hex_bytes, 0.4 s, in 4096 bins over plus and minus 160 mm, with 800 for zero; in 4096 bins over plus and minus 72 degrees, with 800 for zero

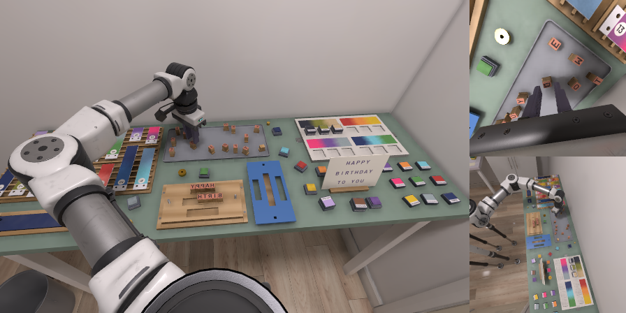R -147 520 558, 0 100 1, -77 -1 64, 25. Base. Head -13 48. Camera 571, 0 74 67, 100 0 0

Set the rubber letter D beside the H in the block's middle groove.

80B7FB8D2800800800C56800800800800800
